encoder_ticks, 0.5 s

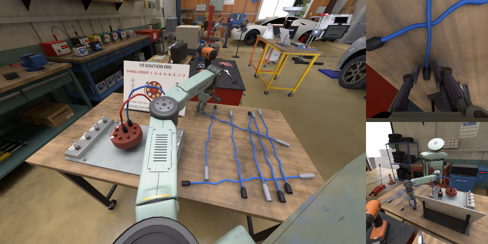R joints 18 100 93 52 92 95 87, 748 -452 882, 18 8 -98, -39 92 0, 33. Torso joints 614. Base. Head -29 41. Camera 230 -40 1352, 66 -36 -66, -48 -88 0
2257,3184,3102,2641,3096,3127,3038,33,614,0,0,2048,1722,2519

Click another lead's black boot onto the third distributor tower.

2258,3184,3103,2641,3096,3128,3032,0,614,0,0,2048,1723,2519
